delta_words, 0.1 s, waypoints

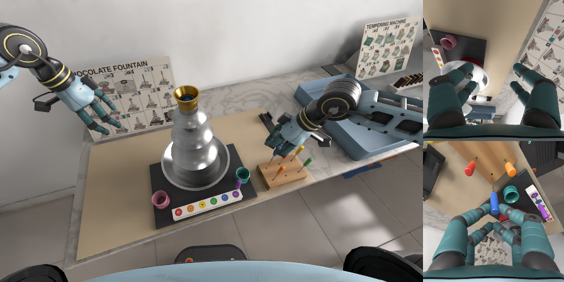R 195 439 305, -29 95 15, -45 0 -90, 7, tips 19 -9 130, 19 14 130, -19 4 130, -19 -6 130. L -299 360 343, 23 97 12, -46 0 89, 65, tips 18 40 131, 19 -41 131, -19 -40 131, -19 40 131. Base. Head -3 54. Camera 639, 0 81 59, 100 0 0

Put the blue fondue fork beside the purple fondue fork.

R left 7 up 22 near 3 ccw 7 close 7t500511495i500482492m500482490r500517491 L left 1 open 1t500500500i500500500m500500500r500500500 B500500500 E499500
